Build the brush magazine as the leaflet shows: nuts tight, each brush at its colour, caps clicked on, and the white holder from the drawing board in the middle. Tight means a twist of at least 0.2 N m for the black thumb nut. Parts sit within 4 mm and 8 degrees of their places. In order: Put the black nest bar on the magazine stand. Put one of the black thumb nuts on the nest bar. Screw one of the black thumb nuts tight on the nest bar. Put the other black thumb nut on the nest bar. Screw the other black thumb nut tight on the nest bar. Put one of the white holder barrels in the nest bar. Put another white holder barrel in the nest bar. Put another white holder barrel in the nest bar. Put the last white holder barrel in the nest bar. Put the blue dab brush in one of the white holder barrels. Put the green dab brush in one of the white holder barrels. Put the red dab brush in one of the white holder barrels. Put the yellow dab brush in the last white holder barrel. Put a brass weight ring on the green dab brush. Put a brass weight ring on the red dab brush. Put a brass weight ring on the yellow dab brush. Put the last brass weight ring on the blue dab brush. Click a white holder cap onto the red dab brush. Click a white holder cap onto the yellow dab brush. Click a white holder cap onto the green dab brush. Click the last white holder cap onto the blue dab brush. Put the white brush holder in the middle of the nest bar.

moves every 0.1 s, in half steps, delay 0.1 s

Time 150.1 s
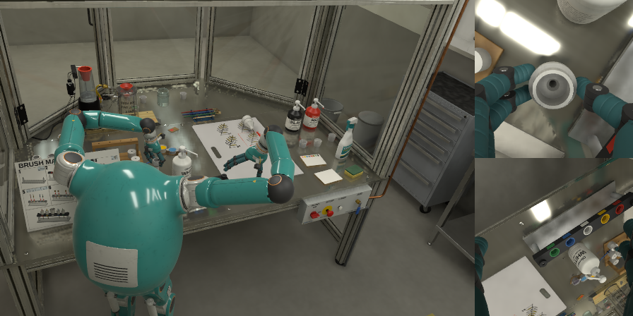C535 R535746572460591510408461492126t500425646i512574647m488574647e559698492 L442793637513598518579501439035t500527645i512475646m488474646e360729618

L603490467499506498500
L601492468500508500500
L602490472500510500500
L603488475501512497500
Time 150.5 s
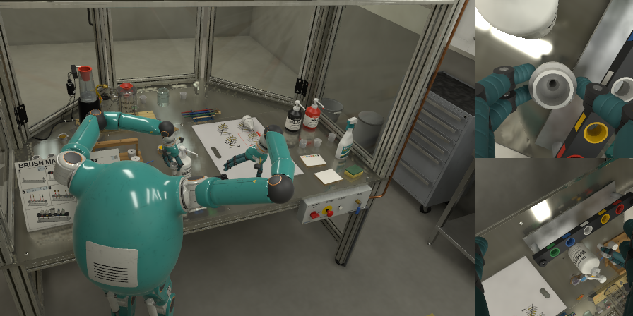C535 R535746572460591510408461492126t500425646i512574647m488574647e559698491 L464791631514598516575500434035t500527645i512475646m488474646e381729619

L605486479501516497500
L603486482501520497500
L602486484501522497500
L594486487501520497500
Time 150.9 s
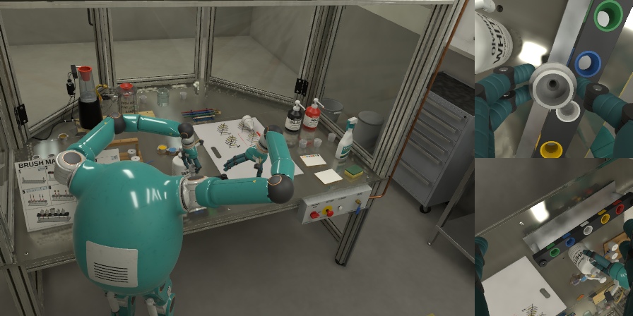C535 R535746572460591510408461492126t500425646i512574647m488574647e559698491 L487788626517597515565500424035t500527645i512475646m488474646e402729614

L580488489501518497500
L556492493501512497500
L532494496501506497500
L514498498
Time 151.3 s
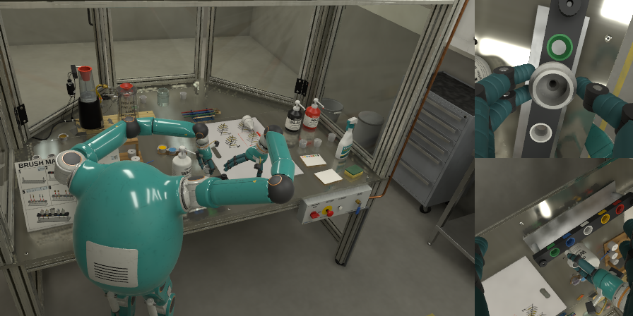C535 R535746572460591510408461492126t500425646i512574647m488574647e559698491 L500786625520597513558500418035t500527645i512475646m488474646e414728609

hold
hold
hold
hold
L511508507499502503500
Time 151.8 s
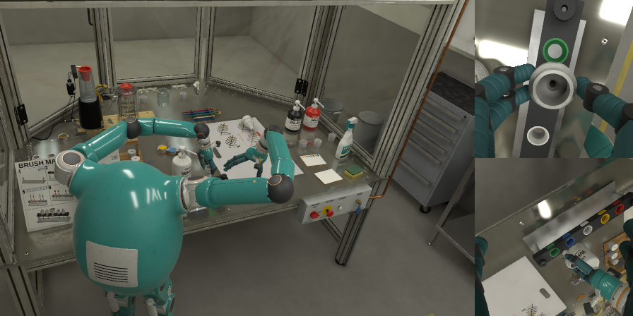C535 R535746572460591510408461492126t500425646i512574647m488574647e559698491 L501786624520597514558499418035t500527645i512475646m488474646e415728609

L523516514
L533526517499500503500
L533532517499500503500
L520540510
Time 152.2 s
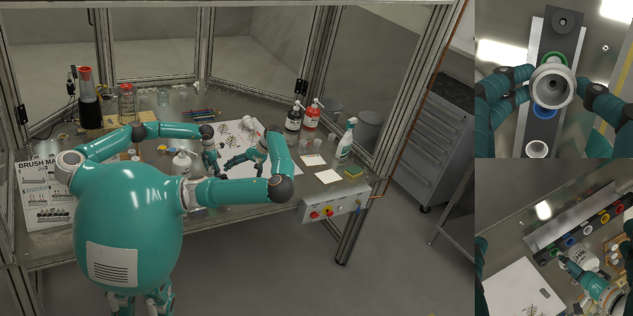C535 R535746572460591510408461492126t500425646i512574647m488574647e559698491 L507791628518598512557499418035t500527645i512475646m488474646e424732603

L506542505
L501538502
L500532500
L500524500
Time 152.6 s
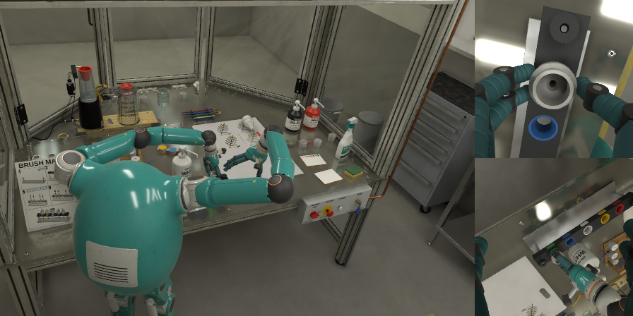C535 R535746572460591510408461492126t500425646i512574647m488574647e559698491 L507799628518598512557500418035t500527645i512475646m488474646e425736602

L500516500
L500508500
hold
Lt500488497i500509498m500509498
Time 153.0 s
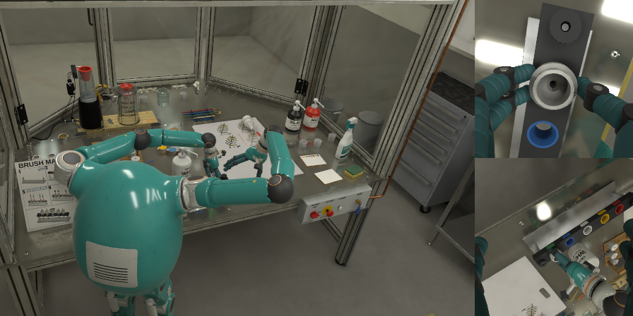C535 R535746572460591510408461492126t500425646i512574647m488574647e559698491 L507801628518598512557500418035t500527645i512475646m488474646e425737602

Lt500487496i500510497m500510498
L500506500498498501500t500490498i500507498m500507499
L500504500t500497500i500502500m500502500
Lt500501500i500499500m500499500
Lt500502499i500497500m500497500
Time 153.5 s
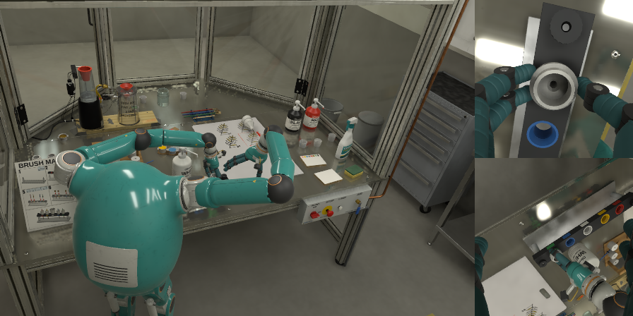C535 R535746572460591510408461492126t500425646i512574647m488574647e559698492 L507801628517598512557500418036t500528646i512475646m488474645e426737601

Lt500503499i500496500m500496500
L500502500500500500500t500504500i500495500m500495501
Lt500504500i500494500m500492501
Lm500490502
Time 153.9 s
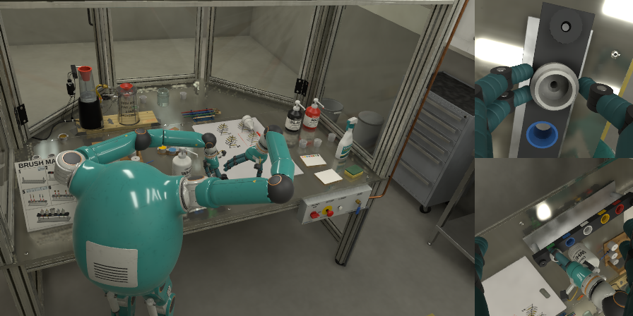C535 R535746572460591510408461492126t500425646i512574647m488574647e559698491 L508801628517598512557500418043t500532645i512471646m488473645e426737601

Lm500490502
L500498500m500497501
L497484499m500501500
L494468495m500503500
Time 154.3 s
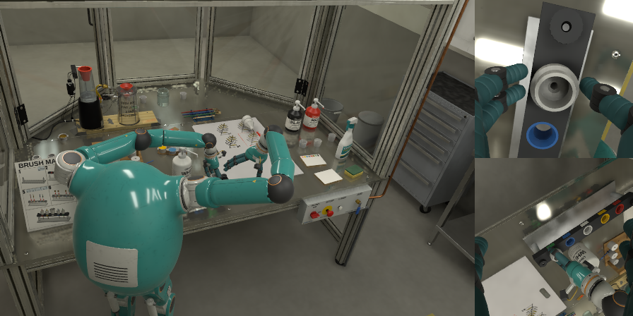C535 R535746572460591510408461492126t500425646i512574647m488574647e559698491 L507801628517598512557500418051t500534645i512467646m488464647e425736602

L486454494
L472448492501502502500t500503500i500497500m500499500
L445462492500502506500m500498500
L422484491501502508500
